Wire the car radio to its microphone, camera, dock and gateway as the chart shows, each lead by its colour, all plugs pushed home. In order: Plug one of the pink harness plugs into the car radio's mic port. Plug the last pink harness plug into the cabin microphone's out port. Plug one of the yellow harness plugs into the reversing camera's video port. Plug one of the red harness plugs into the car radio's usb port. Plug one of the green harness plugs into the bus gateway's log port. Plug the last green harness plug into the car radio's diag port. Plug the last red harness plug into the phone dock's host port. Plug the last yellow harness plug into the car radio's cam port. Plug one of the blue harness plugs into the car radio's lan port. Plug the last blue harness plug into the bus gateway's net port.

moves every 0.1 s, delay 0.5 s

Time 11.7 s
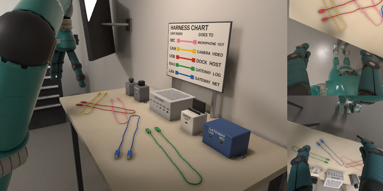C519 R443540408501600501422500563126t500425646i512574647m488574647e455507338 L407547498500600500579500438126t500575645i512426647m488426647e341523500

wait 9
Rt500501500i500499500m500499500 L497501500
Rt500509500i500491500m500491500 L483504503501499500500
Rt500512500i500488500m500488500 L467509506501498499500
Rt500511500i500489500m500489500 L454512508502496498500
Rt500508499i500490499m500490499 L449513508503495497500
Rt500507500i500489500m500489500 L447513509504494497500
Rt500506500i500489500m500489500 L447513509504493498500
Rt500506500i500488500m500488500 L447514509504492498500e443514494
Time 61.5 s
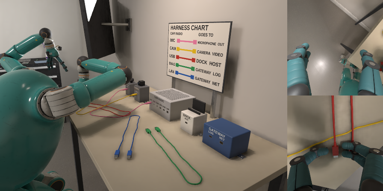C519 R414608538497600494458493409029t500475629i512522630m488522630e475559498 L354568594511597523590500456126t500575645i512426647m488426647e285552572

Rm500506503
Ri500499503m500504503
Ri500496501
Rt500499501m500500501
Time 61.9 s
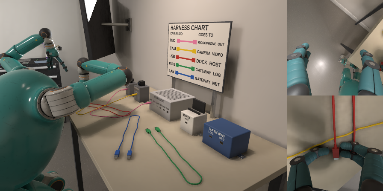C519 R414609538498600494458493409023t500479628i512518629m488518629e475559498 L354568594511597523590500456126t500575645i512426647m488426647e285551572

Ri500495500
Ri500495500m500501500
Ri500495500
Ri500495500
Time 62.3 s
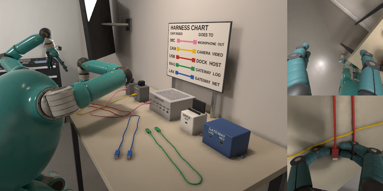C519 R414609538497600494458493409022t500480628i512518630m488520630e475559498 L354568594511597523590500456126t500575645i512426647m488426647e285551572

Ri500495500
Ri500495500
Rt500503500i500499499m500498499
Rt500505499i500499498m500496499
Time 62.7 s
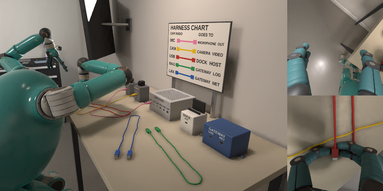C519 R414609538497600494458493409020t500479629i512512631m488519631e475559498 L354568594511597523590500456126t500575645i512426647m488426647e285551572

Rt500507498i500498497m500494498
Ri500497498m500496499
Rt500504499
Rm500498500
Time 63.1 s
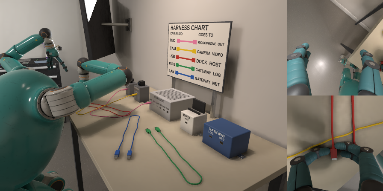C519 R414609538497600494458493409017t500479629i512506631m488520631e475559498 L354568594511597523590500456126t500575645i512426647m488426647e285551572

Ri500497499
Ri500496499
hold
Rt500503499
